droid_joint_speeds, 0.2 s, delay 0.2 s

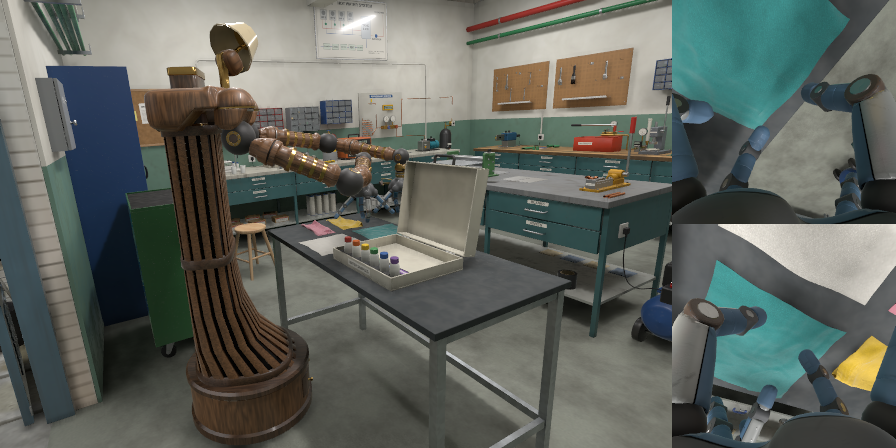R joints 14 65 -82 92 64 -97 -17, 637 86 104, 0 1 -100, -3 100 1, 60, tips 0 -40 179, 146 0 157, 0 40 179, -144 0 160. L joints 23 81 -96 63 84 -80 -42, 846 145 104, 0 1 -100, -14 99 1, 60, tips 0 40 179, 146 0 157, 0 -40 179, -144 0 160. Torso joints 363. Base. Camera 204 -1810 590, 14 96 -26, 99 -16 -5

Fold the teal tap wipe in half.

[-0.01, 0.00, 0.00, 0.00, 0.00, 0.00, 0.00, 0.69, 0.000, 0.000, 0.000, 0.000, 0.000, 0.000, 0.000, 0.000, 0.000, 0.000, 0.000, 0.000, 0.01, 0.00, 0.00, 0.00, 0.00, 0.00, 0.00, 0.69, 0.000, 0.000, 0.000, 0.000, 0.000, 0.000, 0.000, 0.000, 0.000, 0.000, 0.000, 0.000, 0.000, 0.000, 0.002, 0.00]
